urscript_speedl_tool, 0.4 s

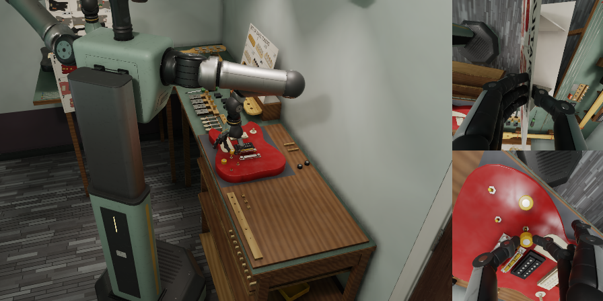R 49 1029 1430, -1 100 2, -83 -2 55, 18, tips 0 -21 145, 23 79 145, 0 15 146, -23 78 145. L -599 721 1794, -3 100 7, -42 -8 91, 0, tips 0 9 144, 23 -6 146, 0 -6 146, -23 -6 146. Base. Camera 1122, 1 59 81, 100 -2 0

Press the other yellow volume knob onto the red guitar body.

speedl(in_tool([0.023, 0.001, 0.011, 0.00, 0.00, 0.00]), a=5) # right
rq_move(248) # right
set_thumb([0.000, 0.000, 0.000]) # right
set_index([0.000, 0.000, 0.000]) # right
set_middle([0.000, 0.000, 0.000]) # right
set_ring([0.000, 0.000, 0.000]) # right
speedl(in_tool([0.000, 0.000, 0.000, 0.00, 0.00, 0.00]), a=5) # left
rq_move(255) # left
set_thumb([0.000, 0.000, 0.000]) # left
set_index([0.000, 0.000, 0.000]) # left
set_middle([0.000, 0.000, 0.000]) # left
set_ring([0.000, 0.000, 0.000]) # left
set_base([0.000, 0.000, 0.000])
